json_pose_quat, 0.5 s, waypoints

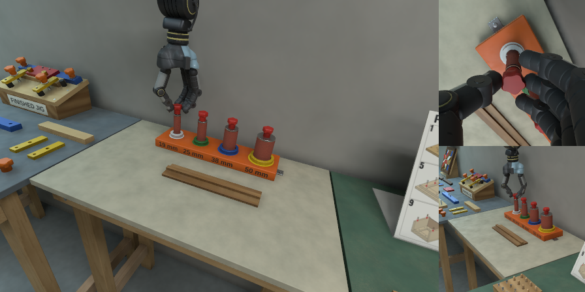R 707 -200 143, 0 0 -100, 64 -77 0, 24, tips 0 -23 176, 30 17 177, 0 24 179, -30 16 177. Camera 49 -370 384, 87 2 -49, 9 -99 12
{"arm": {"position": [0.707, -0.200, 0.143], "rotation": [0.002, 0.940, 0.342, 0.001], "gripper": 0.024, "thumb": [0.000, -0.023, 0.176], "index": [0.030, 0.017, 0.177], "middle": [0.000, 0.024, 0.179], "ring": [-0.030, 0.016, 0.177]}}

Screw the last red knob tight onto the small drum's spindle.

{"arm": {"position": [0.708, -0.200, 0.145], "rotation": [0.002, 0.999, 0.039, 0.003], "thumb": [0.000, -0.024, 0.176], "middle": [0.000, 0.026, 0.179], "ring": [-0.030, 0.017, 0.177]}}
